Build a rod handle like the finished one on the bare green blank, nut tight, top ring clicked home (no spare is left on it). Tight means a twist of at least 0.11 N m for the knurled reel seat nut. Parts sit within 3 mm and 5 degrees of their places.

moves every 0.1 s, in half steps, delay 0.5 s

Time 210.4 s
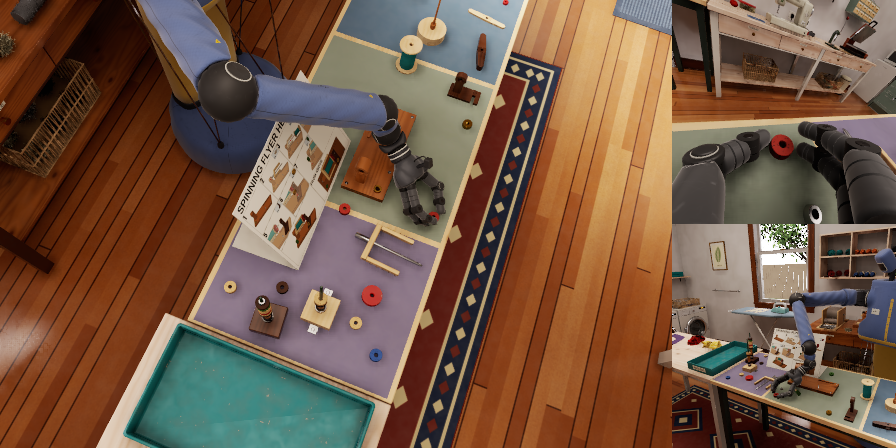C569 R581851394553548430434473430033t500471676i515527678m485528678e456736412

Rt500512500
Rt500511501m500491500
Rt500511501m500489499
Rt500510499
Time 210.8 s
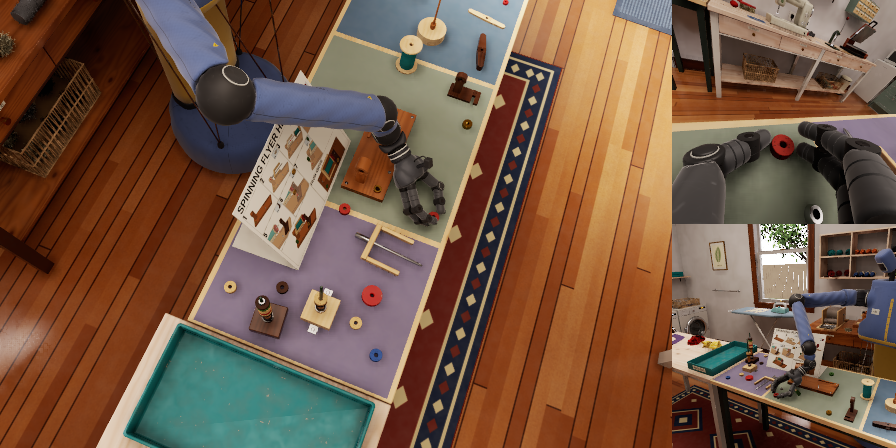C569 R581851394553548431434473430033t500472676i515527678m485528678e455737412

Rt500509497
Rt500506495
Rt500500496
Rt500496496
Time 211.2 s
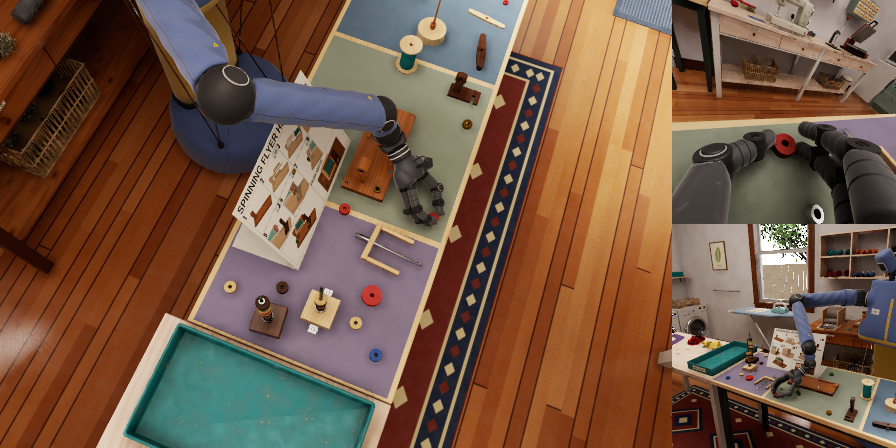C569 R581851394554548431434473430025t500479679i515527678m485526681e455737412

Rt500497496
hold
Rt500505503
Rt500507503
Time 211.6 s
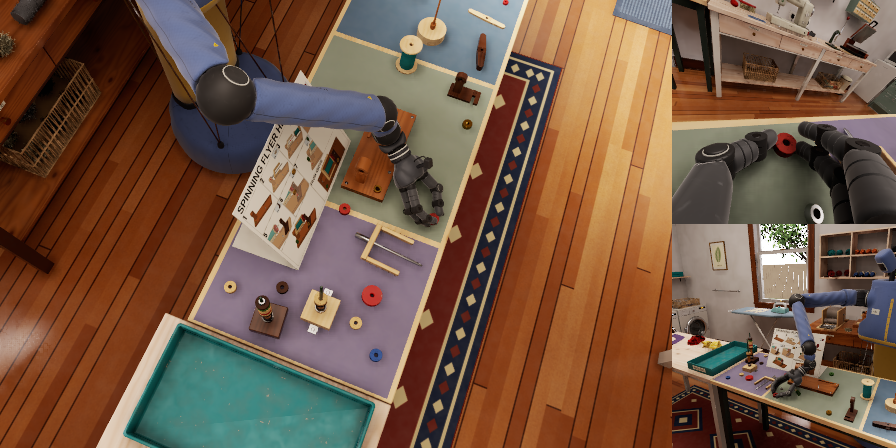C569 R581851394553548430434473430025t500478676i515527678m485525681e455737412

hold
R498498501t500505500m500490497
R500486500
R500468500
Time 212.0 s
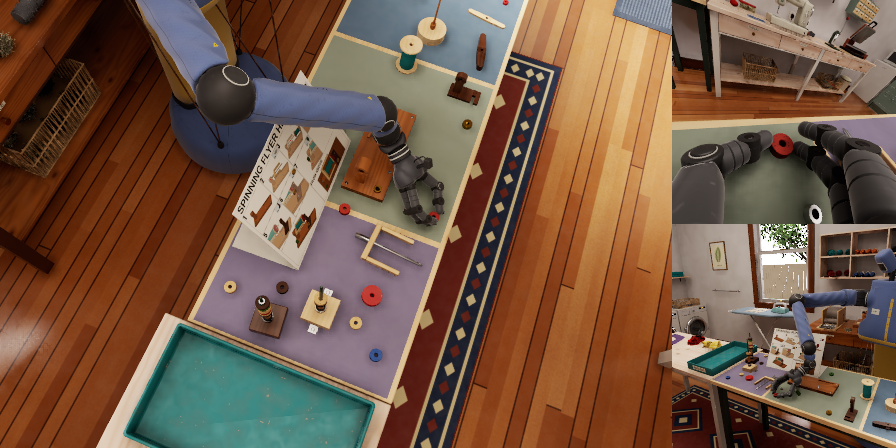C569 R581851394553548430434472430027t500474675i515527678m485522681e455737412

R502444499500504500500m500490497
R503428498500506500500t500506499
R505424494500510500500
R507428490500514500500
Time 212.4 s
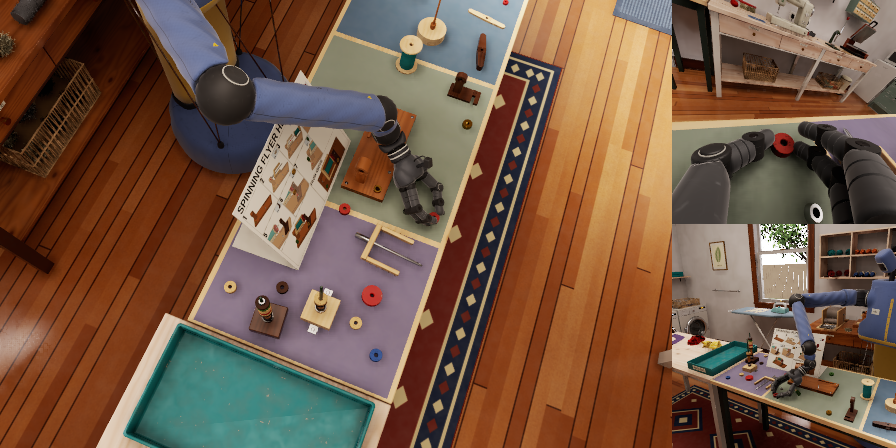C569 R581850394553548431434473430026t500476678i515527678m485522681e454737412

R507446493498512501500
R505464496498508501500
R502482499
R498492501
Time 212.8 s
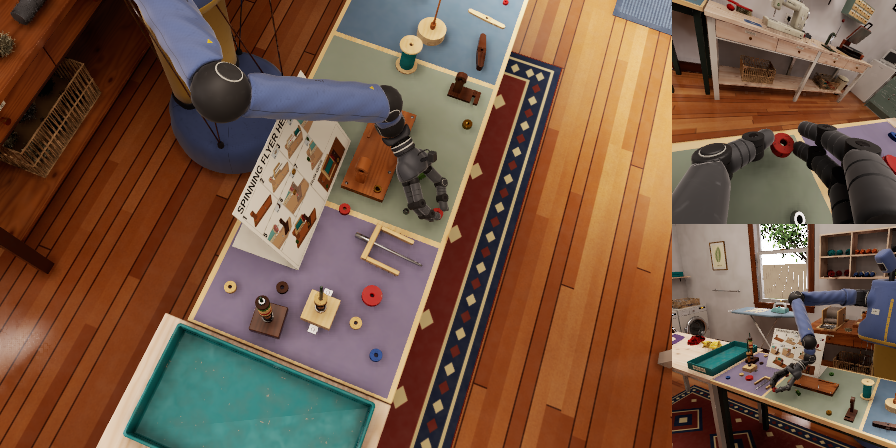C569 R582837392551548429431473433026t500476679i515527678m485522681e453732411

R500496503500502500500
hold
hold
hold
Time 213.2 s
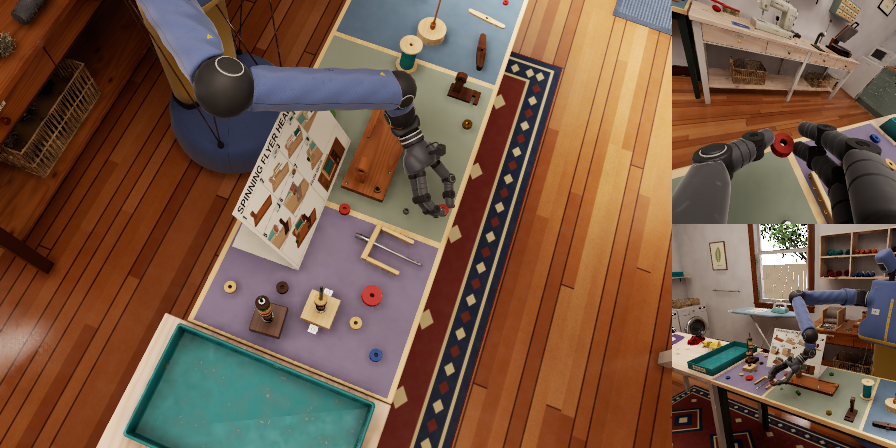C569 R583829391546548426427473437026t500476679i515527678m485522681e455731412

B501496500
B503490500
B504483500
B506476500
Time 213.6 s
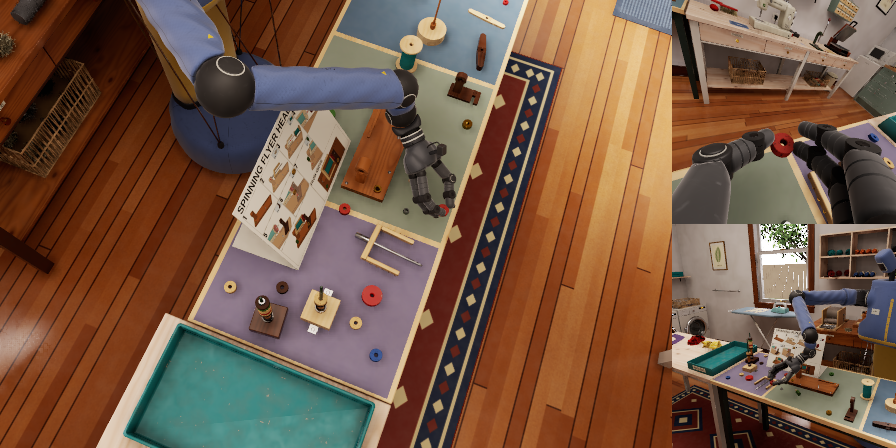C569 R583829391546549425427473438026t500476679i515527678m485522681e455731413

B508469501
B509463501
B510458500
B511453500
B513450501
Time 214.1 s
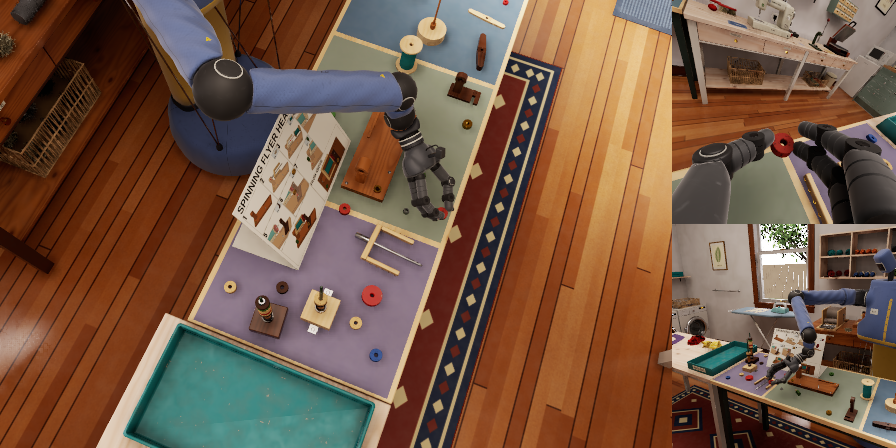C569 R581829386545549425427473438026t500476679i515527678m485522681e452731406

B514447501
B514445500
B514443500
B514443500
